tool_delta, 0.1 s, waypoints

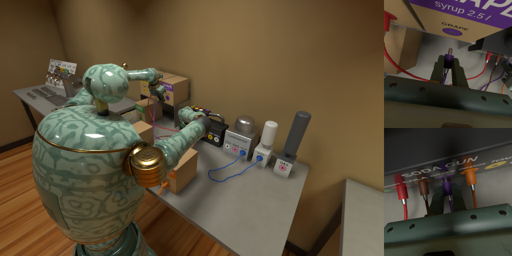R 55 671 1062, 33 85 40, 79 -2 -61, 17. L -184 506 1207, 25 90 34, 80 0 -60, 16. Base. Camera 732, 2 51 86, 100 -4 0

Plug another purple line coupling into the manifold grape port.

R504499502500500500484 L500500500500500500484 B500501500
